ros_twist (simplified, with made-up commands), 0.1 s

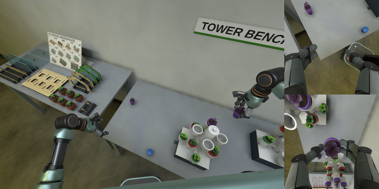R 404 -539 1078, -4 -8 -100, 92 -39 0, 38, tips 0 -28 145, 12 28 147, -12 28 147. L 451 199 928, 25 -43 -87, -87 -50 0, 76, tips 0 47 145, 12 -45 147, -12 -46 147. Base. Head -5 52. Camera 128 -8 1634, 61 -5 -79, -9 -100 0

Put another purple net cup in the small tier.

right_twist: {linear: {x: 0.017, y: 0.161, z: 0.172}, angular: {x: 0.12, y: -0.01, z: 0.27}}
right_gripper: {position: 0.023}
right_thumb: {thumb_x: 0.000, thumb_y: 0.000, thumb_z: 0.000}
right_index: {index_x: 0.000, index_y: 0.000, index_z: 0.000}
right_middle: {middle_x: 0.000, middle_y: 0.000, middle_z: 0.000}
left_twist: {linear: {x: 0.000, y: 0.000, z: 0.000}, angular: {x: 0.00, y: 0.00, z: 0.00}}
left_gripper: {position: 0.076}
left_thumb: {thumb_x: 0.000, thumb_y: 0.000, thumb_z: 0.000}
left_index: {index_x: 0.000, index_y: 0.000, index_z: 0.000}
left_middle: {middle_x: 0.000, middle_y: 0.000, middle_z: 0.000}
cmd_vel: {linear: {x: 0.000, y: 0.000}, angular: {z: 0.00}}
head: {pan: 0.00, tilt: 0.00}
